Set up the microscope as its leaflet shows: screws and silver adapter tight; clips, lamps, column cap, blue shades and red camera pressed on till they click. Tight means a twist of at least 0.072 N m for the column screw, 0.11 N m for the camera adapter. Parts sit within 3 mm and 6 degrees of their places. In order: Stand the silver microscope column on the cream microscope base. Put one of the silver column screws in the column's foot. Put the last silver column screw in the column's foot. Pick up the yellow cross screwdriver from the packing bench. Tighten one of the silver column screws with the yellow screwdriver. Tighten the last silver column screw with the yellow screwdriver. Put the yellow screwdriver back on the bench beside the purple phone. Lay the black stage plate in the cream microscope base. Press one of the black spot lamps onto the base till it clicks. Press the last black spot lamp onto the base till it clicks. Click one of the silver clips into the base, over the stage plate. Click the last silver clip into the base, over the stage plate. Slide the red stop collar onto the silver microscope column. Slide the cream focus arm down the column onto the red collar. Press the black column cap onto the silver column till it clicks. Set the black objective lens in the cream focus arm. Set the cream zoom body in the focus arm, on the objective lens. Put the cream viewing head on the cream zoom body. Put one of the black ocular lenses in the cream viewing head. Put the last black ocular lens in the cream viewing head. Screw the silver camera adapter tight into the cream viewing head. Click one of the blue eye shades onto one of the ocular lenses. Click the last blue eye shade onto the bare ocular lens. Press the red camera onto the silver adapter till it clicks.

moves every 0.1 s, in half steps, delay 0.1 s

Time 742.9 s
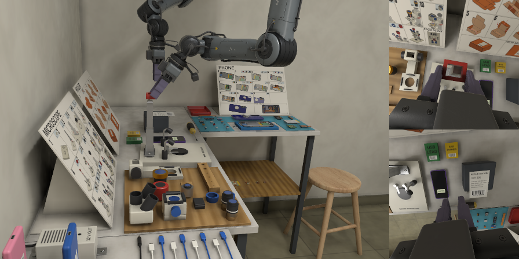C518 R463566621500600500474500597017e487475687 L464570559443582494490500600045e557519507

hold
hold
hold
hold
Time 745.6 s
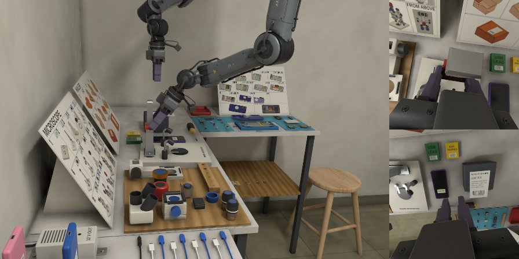C518 R463567621500600500474500597017e487475687 L463598560442581494490500600045e558519514

hold
hold
L499498498
hold
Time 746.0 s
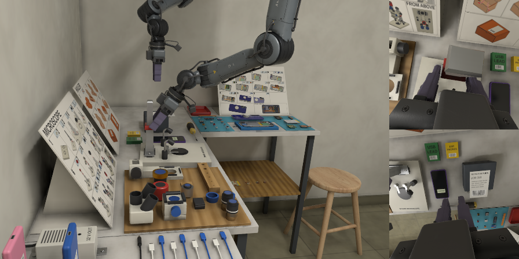C518 R463567621500600500474500597017e487475687 L463599560443582494490501600052e558519514

hold
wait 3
L518484500
L534468503501500502500
L531452503
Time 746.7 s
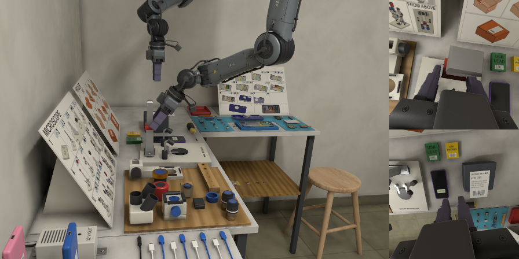C518 R463566621500600500474500597017e487475687 L466596560443582494490501600052e562519512

L517438502
L503422500
L500414500e491502486
L498422501e484502490
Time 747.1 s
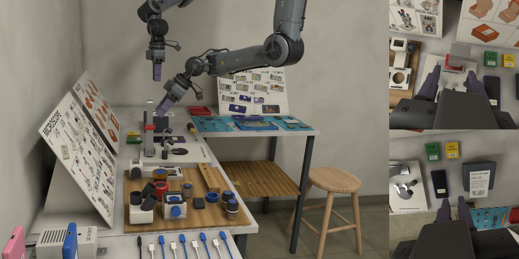C518 R463567621500600500474500597017e487475687 L470581560442581495490500600052e564520509

L498444501
L498472501
L500490500
L499498498
